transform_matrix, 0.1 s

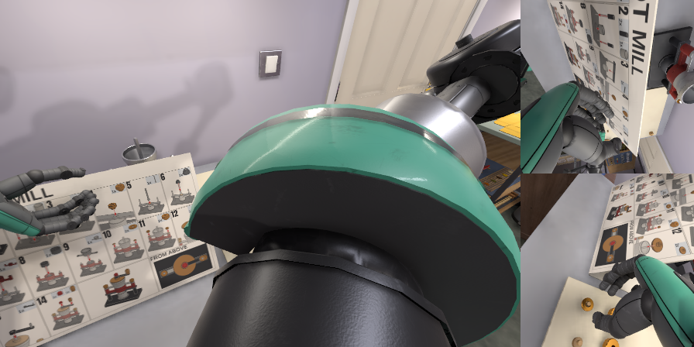R 173 -413 61, 1 1 -100, 84 54 2, 32, tips 15 23 124, 24 70 126, 6 70 125, -10 40 66, -21 39 60. L 419 -286 284, -27 -95 -17, 1 -18 98, 30, tips 15 -24 124, 21 -69 126, 4 -69 125, -12 -70 122, -28 -72 109. Base. Head -73 38. Camera 43 -83 565, 20 -76 -62, -96 -29 4
right matrix: -0.542 0.840 0.014 0.173 0.840 0.542 0.009 -0.413 -0.001 0.017 -1.000 0.061; gripper: 0.032; thumb: 0.015 0.023 0.124; index: 0.024 0.070 0.126; middle: 0.006 0.070 0.125; ring: -0.010 0.040 0.066; little: -0.021 0.039 0.060
left matrix: 0.962 0.012 -0.274 0.419 -0.267 -0.182 -0.946 -0.286 -0.061 0.983 -0.172 0.284; gripper: 0.030; thumb: 0.015 -0.024 0.124; index: 0.021 -0.069 0.126; middle: 0.004 -0.069 0.125; ring: -0.012 -0.070 0.122; little: -0.028 -0.072 0.109
base: 0.000 0.000 0.000
head: -1.279 0.660

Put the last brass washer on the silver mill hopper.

right matrix: -0.547 0.837 0.010 0.171 0.837 0.547 0.008 -0.409 0.001 0.013 -1.000 0.046; ring: -0.010 0.040 0.065
left matrix: 0.962 0.012 -0.274 0.419 -0.267 -0.183 -0.946 -0.286 -0.062 0.983 -0.172 0.283; index: 0.021 -0.068 0.125; little: -0.027 -0.072 0.109
